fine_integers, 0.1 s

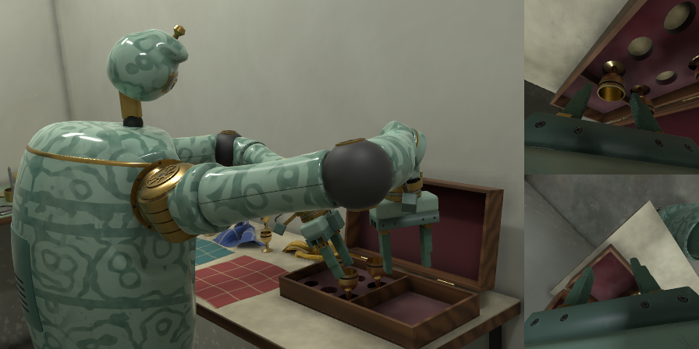R 466 -327 173, 2 -2 -100, -95 32 -2, 60. L 482 -96 96, 28 -32 -90, 76 65 1, 62. Base. Camera -231 -1178 586, 44 87 -21, 88 -46 -8
46554,-32707,17347,-18290,25521,-410,6001,48249,-9642,9573,11478,24727,-2498,6244,0,0,0

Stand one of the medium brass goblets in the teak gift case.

46542,-32687,17356,-18290,25524,-417,6001,47703,-7561,11789,11314,24810,-2452,6244,-1,16,1
